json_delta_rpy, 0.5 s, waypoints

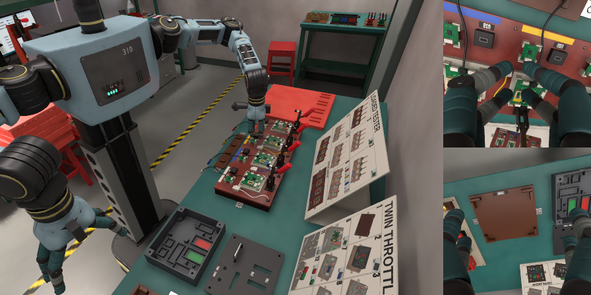R 418 -359 258, 0 0 -100, 0 100 0, 112, tips 19 -66 131, 19 66 131, -19 66 131, -19 -66 131. L 398 319 107, 3 5 -100, -40 91 3, 9, tips 19 13 131, 19 -13 131, -19 -13 131, -19 13 131. Base. Camera 787 -400 707, -48 60 -64, 81 59 -5

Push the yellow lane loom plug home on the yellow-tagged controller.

{"left": {"position": {"x": -0.4, "y": -11.5, "z": -24.9}, "rotation": {"roll": -2.5, "pitch": 2.0, "yaw": -9.9}, "grip": 0.09, "thumb": {"thumb_x": 0.0, "thumb_y": 0.2, "thumb_z": 0.1}, "index": {"index_x": 0.0, "index_y": -0.2, "index_z": -0.3}, "middle": {"middle_x": 0.0, "middle_y": -0.3, "middle_z": 0.1}, "ring": {"ring_x": 0.0, "ring_y": 0.5, "ring_z": 0.1}}}
